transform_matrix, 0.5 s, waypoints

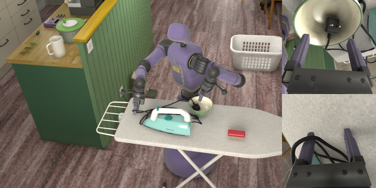R 527 72 907, 43 18 -89, -69 -57 -45, 50. L 223 330 990, 20 -18 -96, 97 16 17, 65. Camera 1346 1321 2194, -45 -65 -61, -77 63 -9
right matrix: 0.586 -0.688 0.428 0.527 -0.802 -0.569 0.183 0.072 0.118 -0.450 -0.885 0.907; gripper: 0.050
left matrix: -0.120 0.973 0.198 0.223 0.971 0.157 -0.183 0.330 -0.209 0.170 -0.963 0.990; gripper: 0.065

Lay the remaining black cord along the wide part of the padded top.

right matrix: 0.584 -0.692 0.425 0.521 -0.803 -0.569 0.178 0.066 0.118 -0.445 -0.888 0.915; gripper: 0.052
left matrix: -0.076 0.970 0.230 0.218 0.981 0.113 -0.155 0.333 -0.176 0.214 -0.961 1.017
